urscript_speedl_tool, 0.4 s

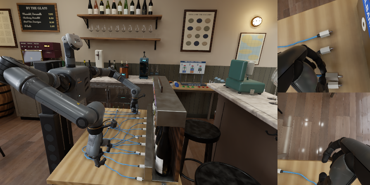R -134 457 549, 38 80 47, -46 60 -65, 11, tips 17 27 107, 26 66 109, 6 43 75, -13 41 67. L -7 602 1313, 21 77 -60, 38 -63 -67, 0, tips 15 -37 107, 25 -54 109, 6 -45 63, -14 -43 56. Base. Camera 636, 1 28 96, 100 -2 0

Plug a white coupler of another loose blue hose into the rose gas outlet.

speedl(in_tool([0.000, 0.000, 0.000, 0.00, 0.00, 0.00]), a=5) # right
rq_move(224) # right
set_thumb([0.000, 0.000, 0.000]) # right
set_index([0.000, 0.000, 0.000]) # right
set_middle([0.000, 0.000, 0.000]) # right
set_ring([0.000, 0.000, 0.000]) # right
speedl(in_tool([0.093, 0.038, 0.038, -0.02, 0.04, -0.11]), a=5) # left
rq_move(254) # left
set_thumb([0.000, -0.001, 0.000]) # left
set_index([0.000, 0.002, -0.002]) # left
set_middle([0.000, 0.000, 0.000]) # left
set_ring([0.000, 0.000, 0.000]) # left
set_base([0.000, 0.000, 0.000])
